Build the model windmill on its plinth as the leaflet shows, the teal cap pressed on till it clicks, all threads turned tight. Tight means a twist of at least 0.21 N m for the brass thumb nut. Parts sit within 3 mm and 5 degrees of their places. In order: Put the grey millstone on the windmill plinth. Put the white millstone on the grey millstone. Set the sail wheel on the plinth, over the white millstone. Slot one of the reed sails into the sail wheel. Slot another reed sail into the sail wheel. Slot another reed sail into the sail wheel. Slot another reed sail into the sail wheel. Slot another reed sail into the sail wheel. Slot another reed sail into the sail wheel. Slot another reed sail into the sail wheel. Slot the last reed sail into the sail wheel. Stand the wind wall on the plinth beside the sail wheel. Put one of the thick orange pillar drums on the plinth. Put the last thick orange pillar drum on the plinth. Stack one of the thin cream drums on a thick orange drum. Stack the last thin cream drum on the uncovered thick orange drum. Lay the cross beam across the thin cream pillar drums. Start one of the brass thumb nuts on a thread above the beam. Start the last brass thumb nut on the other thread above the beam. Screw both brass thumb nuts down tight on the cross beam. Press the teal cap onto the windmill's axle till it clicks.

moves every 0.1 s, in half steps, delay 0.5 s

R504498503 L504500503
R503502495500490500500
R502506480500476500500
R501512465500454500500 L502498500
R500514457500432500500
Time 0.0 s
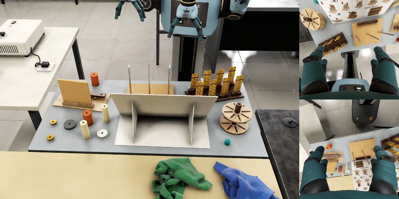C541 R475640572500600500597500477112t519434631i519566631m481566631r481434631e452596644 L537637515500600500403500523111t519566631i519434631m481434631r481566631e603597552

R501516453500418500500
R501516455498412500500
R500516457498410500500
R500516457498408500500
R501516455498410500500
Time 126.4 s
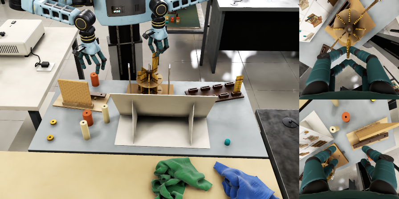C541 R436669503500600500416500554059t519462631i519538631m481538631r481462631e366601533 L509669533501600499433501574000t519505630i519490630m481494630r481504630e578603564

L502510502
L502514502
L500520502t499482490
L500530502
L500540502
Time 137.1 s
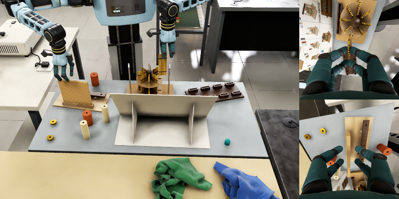C541 R400687511499600500520500598027t519478631i519522631m481522631r481478631e345620563 L515664521501600500497500600000t518507630i519492631m481493629r481503629e577602564

L502510502
L502508502500500500500
L502508502
hold
L502504502
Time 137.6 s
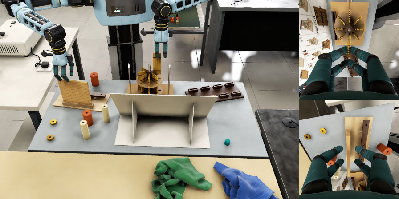C541 R400687511499600500520500598027t519478631i519522631m481522631r481478631e345620563 L512666523501600500505500600000t518507630i519492631m481493629r481503629e576603563

hold
hold
hold
hold
hold
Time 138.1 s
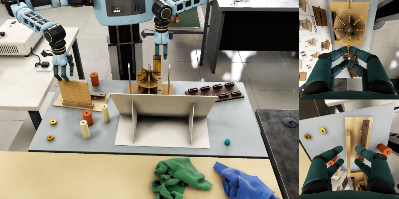C541 R400687511499600500520500598027t519478631i519522631m481522631r481478631e345620563 L512668523500600500505500600000t518507630i519492631m481493629r481503629e577604563

L504498503
L504500503
L504500503
Lt500480489i500532478
hold
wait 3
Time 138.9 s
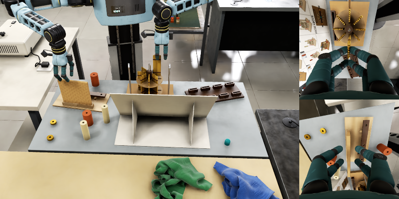C541 R400687511499600500520500598027t519478631i519522631m481522631r481478631e345620563 L512669523500600500505500600000t518507630i519492631m481493629r481503629e577604563

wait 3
L503504505496500501500
L505510505492500500500
L505514505492500500500
L503516505
L502518502
L502524502
L502530502
L502538502
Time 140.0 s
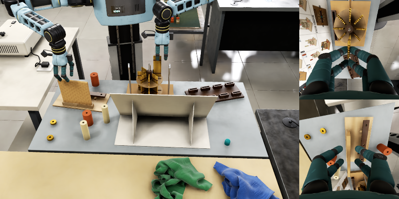C541 R400687511499600500520500598027t519478631i519522631m481522631r481478631e345620563 L513670523500600497505503600000t518507630i519492630m481493629r481503629e578604564

L502556502e496516491
L502572502
L502570502
L502560502
L502544502
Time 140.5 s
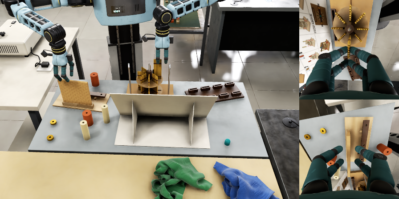C541 R400687511499600500520500598027t519478631i519522631m481522631r481478631e345620563 L513676523500600496505504600000t518507630i519492630m481493629r481503629e578607563

L501532504
L501518504
hold
hold
hold
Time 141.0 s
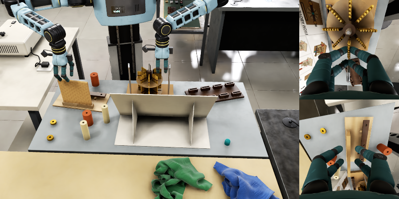C541 R400687511499600500520500598027t519478631i519522631m481522631r481478631e344620563 L513690523500600496505504600000t518507630i519492630m481493629r481503629e577612561

R500514500t500506500i500495500m500495500r500505500 L500498502t500485492i500526485m500522487r500480487
R498530500 Lt500495498i500509496m500508497r500493496
R498540500t500506500i500495500m500495500r500505500 Lt500501500i500499500m500499500r500501500
R500538500t500506500i500495500m500495500r500505500 L502498502t500503500i500497500m500497500r500503500
R502526502t500506500i500495500m500495500r500505500 L502498502t500505500i500495500m500495500r500504500
R502512502t500506500i500495500m500495500r500505500 Lt500508500i500492500m500494501r500510501
